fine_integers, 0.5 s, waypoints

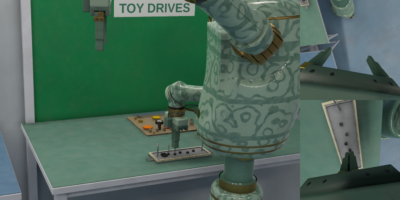R 187 -292 855, 0 0 -100, -38 92 0, 2. L 444 242 1337, 0 0 -100, 0 100 0, 110. Base. Camera 367 1529 1550, -4 -96 -27, -100 3 3
18693,-29220,85467,6144,-30760,28,232,44357,24164,133714,33,-31383,9,11000,0,0,0

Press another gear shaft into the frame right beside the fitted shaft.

18653,-29182,84654,6147,-30768,53,31,44368,24159,133710,33,-31380,8,11000,2,10,3
